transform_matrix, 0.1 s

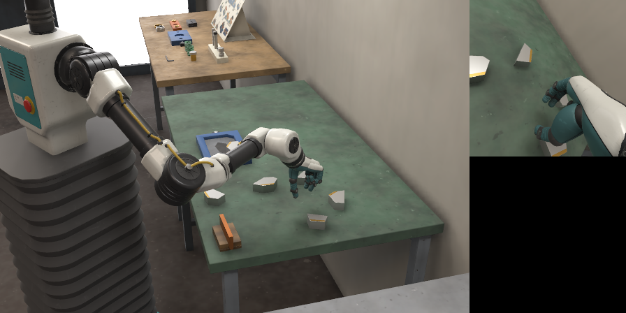R 437 -497 76, -1 -1 -100, 100 -4 -1, 42, tips 15 18 125, 24 75 125, 7 75 126, -10 40 66, -21 39 60. Base. Camera -645 -1287 918, 63 61 -48, 69 -73 -3
matrix: 0.044 0.999 -0.006 0.437 0.999 -0.044 -0.007 -0.497 -0.008 -0.006 -1.000 0.076; gripper: 0.042; thumb: 0.015 0.018 0.125; index: 0.024 0.075 0.125; middle: 0.007 0.075 0.126; ring: -0.010 0.040 0.066; little: -0.021 0.039 0.060
base: 0.000 0.000 0.000

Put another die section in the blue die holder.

matrix: -0.185 0.983 -0.002 0.424 0.983 0.185 -0.004 -0.529 -0.004 -0.002 -1.000 0.076; middle: 0.007 0.075 0.125; little: -0.021 0.039 0.059
